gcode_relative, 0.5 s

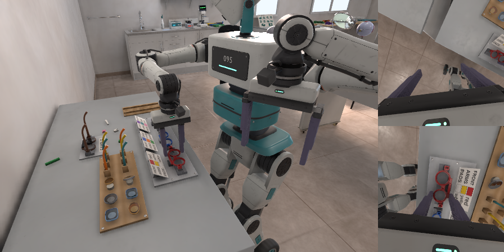R 409 19 47, -1 0 -100, 97 -22 -1, 52. L 320 370 219, 0 0 -100, 38 -93 0, 128. Base. Camera 719 649 534, -45 -75 -48, -85 53 -3

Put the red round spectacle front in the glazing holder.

T1 G91 G1 X0.5 Y0.1 Z-14.1 A0.0 B0.1 C0.3 S51.1
